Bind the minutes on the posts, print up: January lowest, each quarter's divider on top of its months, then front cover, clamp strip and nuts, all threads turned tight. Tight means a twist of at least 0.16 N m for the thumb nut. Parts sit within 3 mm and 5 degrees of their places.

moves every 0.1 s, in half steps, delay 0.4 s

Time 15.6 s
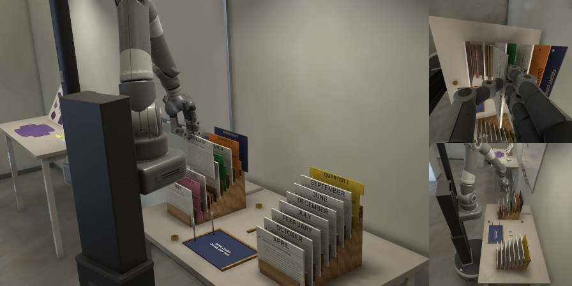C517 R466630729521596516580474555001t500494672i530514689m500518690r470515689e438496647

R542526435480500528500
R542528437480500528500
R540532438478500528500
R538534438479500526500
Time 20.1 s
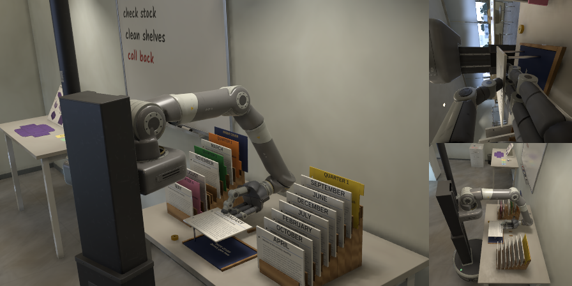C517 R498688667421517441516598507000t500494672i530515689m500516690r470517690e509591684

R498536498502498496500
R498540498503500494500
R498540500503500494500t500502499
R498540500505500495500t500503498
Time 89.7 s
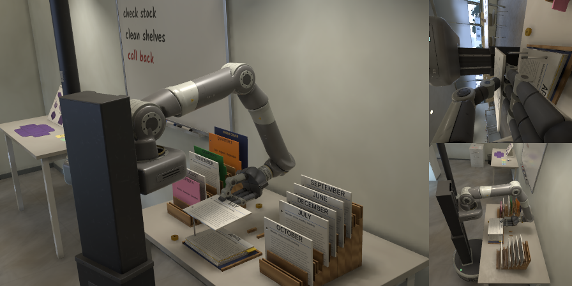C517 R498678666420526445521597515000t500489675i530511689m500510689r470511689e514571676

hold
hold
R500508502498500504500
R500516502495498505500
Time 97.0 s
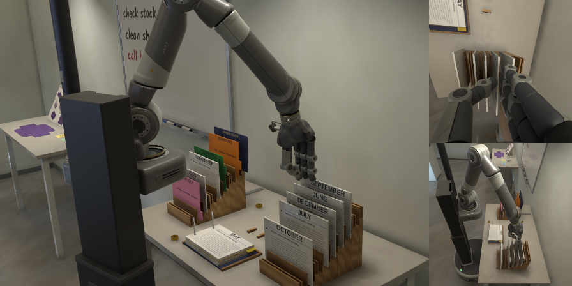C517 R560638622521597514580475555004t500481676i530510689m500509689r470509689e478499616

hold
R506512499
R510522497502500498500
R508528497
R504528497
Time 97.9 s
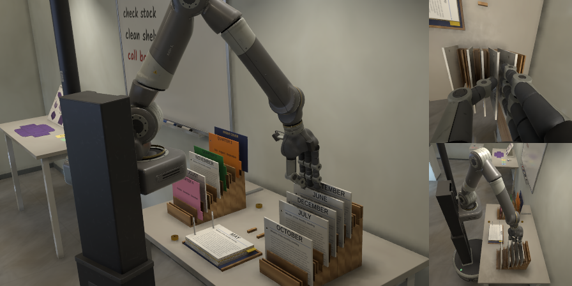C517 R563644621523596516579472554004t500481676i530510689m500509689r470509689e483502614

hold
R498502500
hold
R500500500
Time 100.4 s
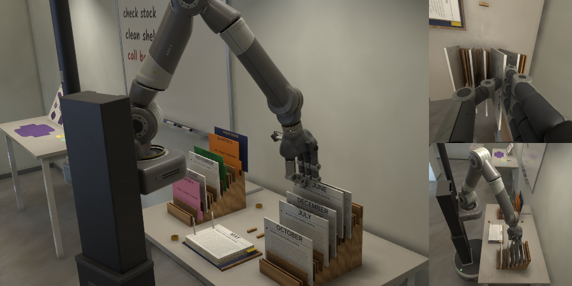C517 R562641620523596516579472554000t500490674i530512690m500511689r470512690e481500613

R448468560488500519500
R444500562483500524500
R444520560480500528500
R445528558480500528500
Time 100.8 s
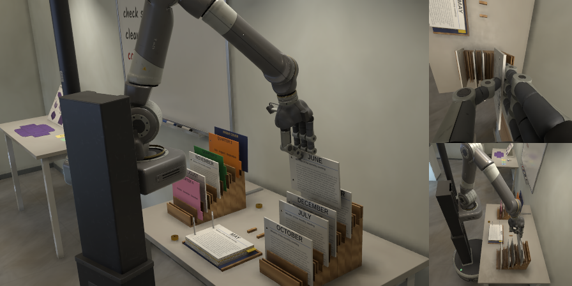C517 R558620625522596516579473555000t500490674i530512690m500512689r470512690e464494617

R445534556480500528500
R445536554480500528500
R447540552480500528500
R450540550482500528500
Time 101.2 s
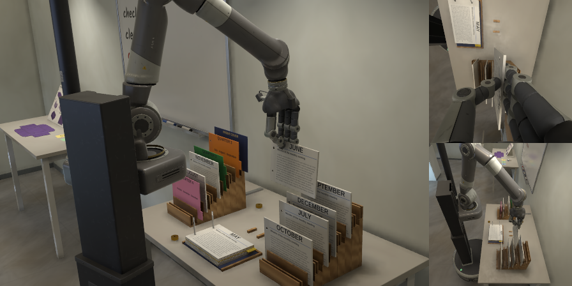C517 R546617638506600504582493557000t500490674i530512690m500512689r470512690e461493621

R450542546482500528500
R450544544480500528500
R453546541480500530500
R455546537480500530500
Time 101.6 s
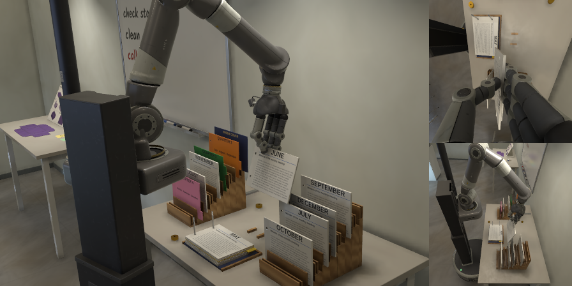C517 R535624648488599491582515556000t500490674i530512690m500512689r470512690e471497628

R458548531480500528500
R458550529480500528500
R461552523480500530500
R463552520480500530500e563580546
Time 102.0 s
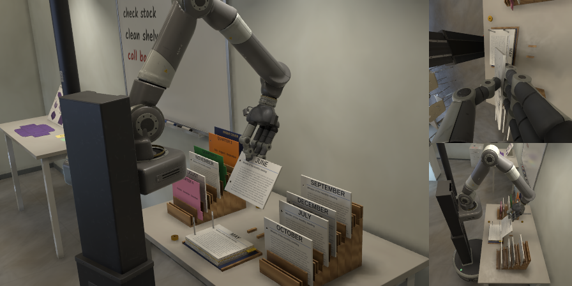C517 R522635659464590475574544551000t500490674i530512690m500512689r470512690e484505640

R468554512480500530500
R471556505480500530500
R471560503480500530500
R474562501480500528500
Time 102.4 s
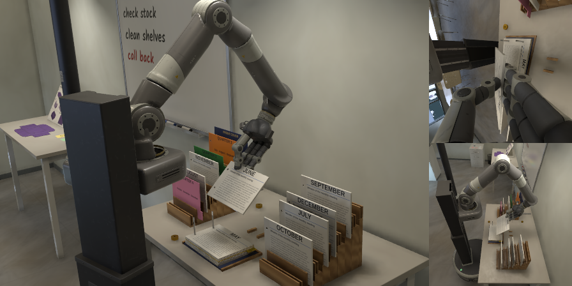C517 R512646665445575462562566542000t500490674i530512690m500512689r470512690e498520652

R474566497480500528500
R474568495480500528500
R478572497483500524500
R482570498486500518500
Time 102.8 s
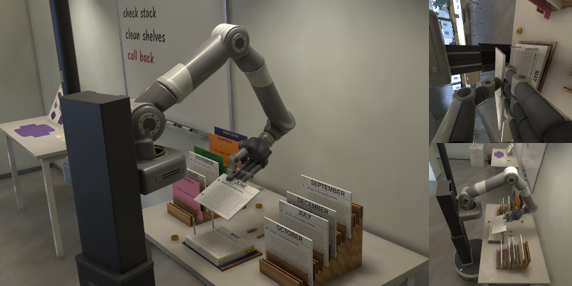C517 R506656667432556453546583532000t500490674i530512690m500512689r470512690e510541662

R488554499491500511500
R494536497
R498518498500500502500
R500504500
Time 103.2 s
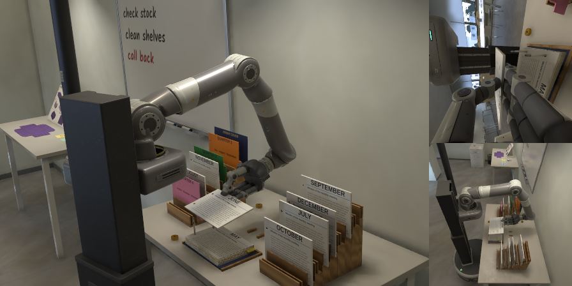C517 R499673666422531446525595518000t500490674i530512690m500512689r470512690e517567669

hold
R502498500500500498500
hold
hold
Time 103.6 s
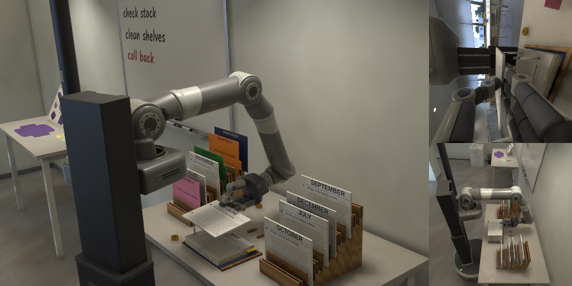C517 R498682666420524445519597514000t500490674i530512690m500512690r470513690e519579671

hold
R500506502496500503500
R501514506491498507500
R503518506491498507500
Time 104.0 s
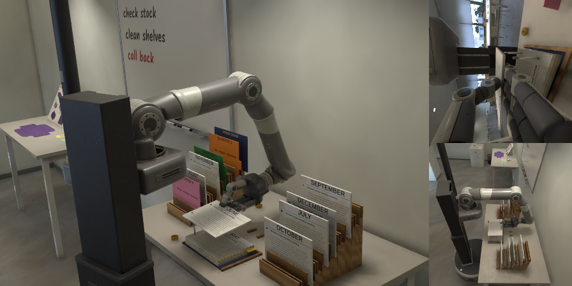C517 R498682666420524445520597514000t500490674i530512690m500512690r470513690e519578671

R501518504493498505500
R500518502496500503500
R500516500
R502512502
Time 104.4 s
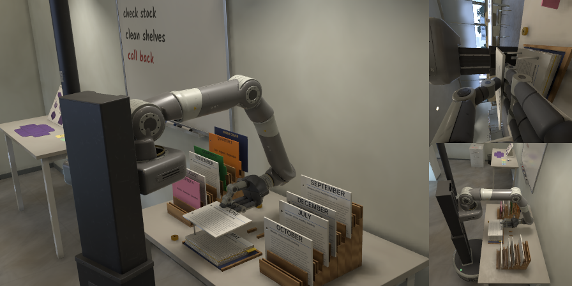C517 R498683667420521444517598511000t500490674i530512690m500512690r470513690e518583672

R504508502
R502506500
R500506500
R500504500
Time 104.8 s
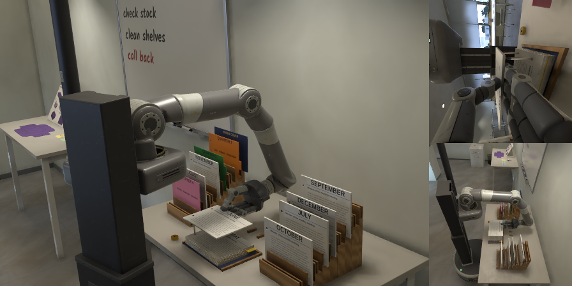C517 R499687667420517443515599508000t500490674i530512690m500512690r470513690e518590673

hold
hold
R500510500502500498500
R500522500505500495500
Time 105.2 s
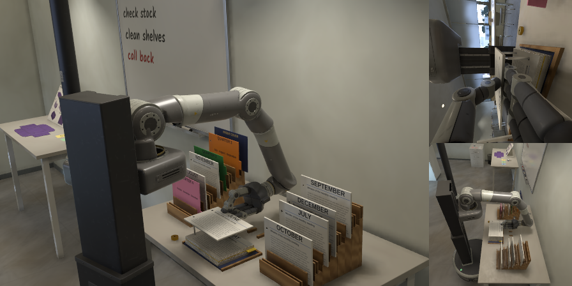C517 R499689668420517443515599508000t500490674i530511689m500512690r470513690e518592673

R500530500505500493500
R500532498505500491500
R500530498505500493500m500497499r500492498
R500522500503500494500i500497499
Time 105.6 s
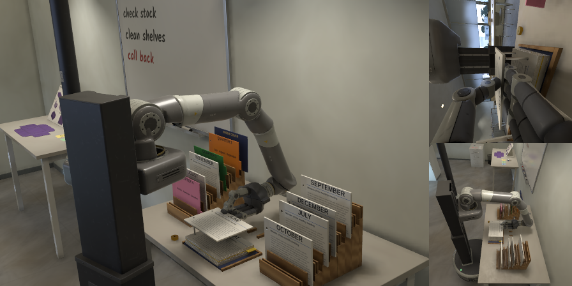C517 R499690668420518443515598509000t500490674i530511690m500512690r470513690e518592673

R500512502502500496500i500496499
Rm500495499r500494499
R502500500500500498500
Rr500493499
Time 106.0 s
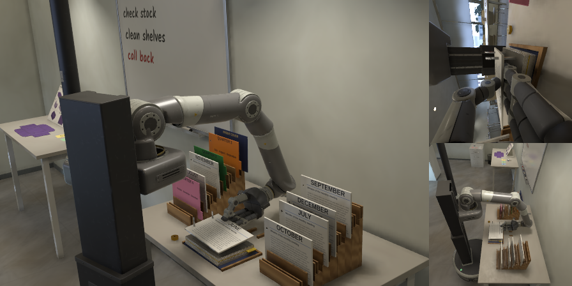C517 R499697667421524443520597513000t500490674i530510689m500512689r470514690e518594673

hold
R504498500
R516498498t500506497i500495499r500498500
R533500494
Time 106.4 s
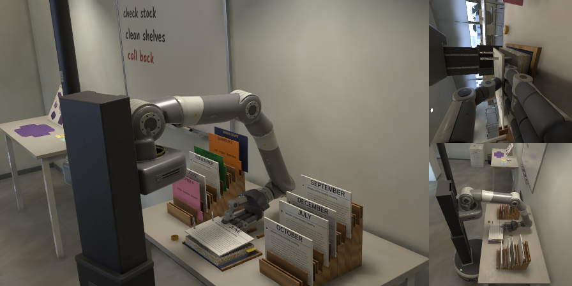C517 R499698668422526444522597514000t500491674i530511689m500513689r470515690e518594673

R545500493
R547498494r500496499
R545498493t500505498i500497499
R541494495500500500500
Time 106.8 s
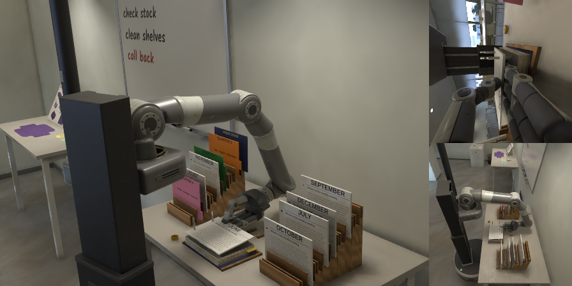C517 R499698667422526444522596514000t500490674i530511689m500512689r470513690e518595673

R531476496502500496500
R521454496505500493500i500503501
R510430501509498489500
R501416508512498483500
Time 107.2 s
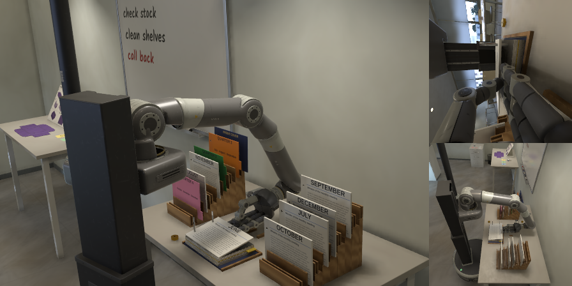C517 R509698666422527444523596514000t500494672i530507688m500510689r470511689e519599671

R496414520515500480500
R489418527517500476500e480362481
R486422533519500474500
R483426536519500474500
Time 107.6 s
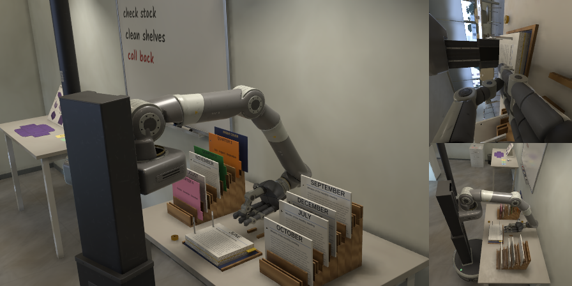C517 R515689665423533445528594518000t500494673i530504688m500510689r470510689e520586669

R483430536519500474500
R483432538519500474500
R481434538519502474500
R479436538520502472500
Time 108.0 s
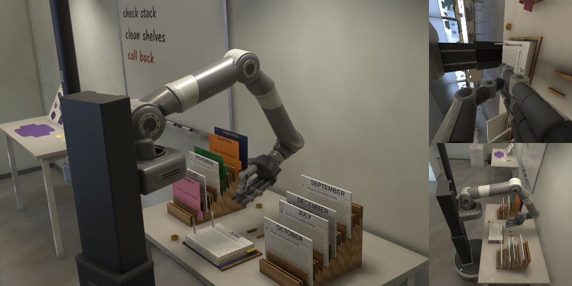C517 R513671671431553450544585530000t500494673i530506688m500510689r470510689e516555666

R479438538520500472500
R479440540519500474500
R476444545519500474500
R476448547519500474500
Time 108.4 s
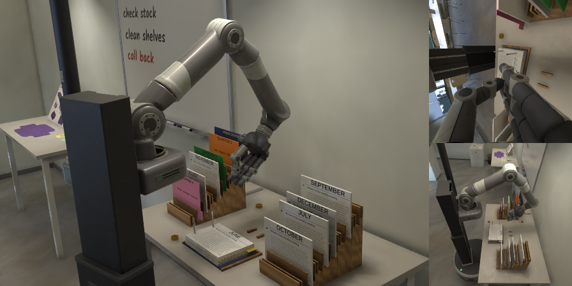C517 R510658678443571458558571540000t500494673i530506688m500510689r470510689e503531661

R474454551520500472500
R471458555520500472500
R466464560519500474500
R464472564519500474500
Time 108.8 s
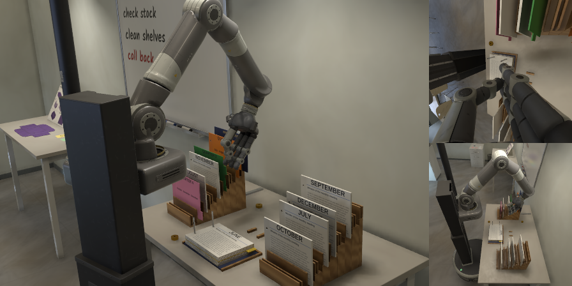C517 R505644689462588472573547550000t500494673i530506688m500510689r470510689e487513654

R463480570519500474500
R459488576519500476500
R456498579517500478500
R456508583515500478500
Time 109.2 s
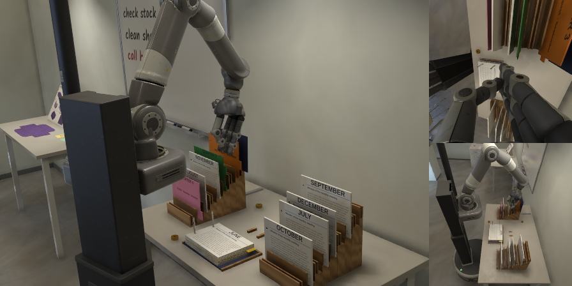C517 R499634702482597486580523555000t500494673i530506688m500510689r470510689e471502648

R453514585517500478500
R453518585517500480500
R458520577514500482500
R463522568512500483500
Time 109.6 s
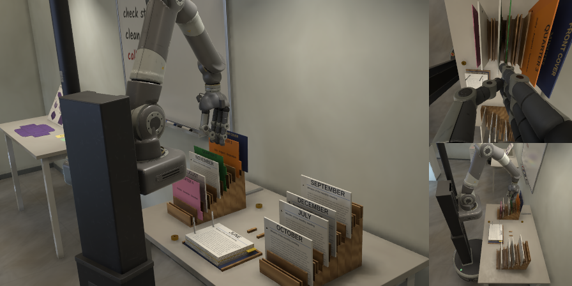C517 R491632716499600498582502557000t500494673i530506688m500510689r470510689e461499649

R474524549510500487500
R484522528507500493500
R495514511504500497500
hold
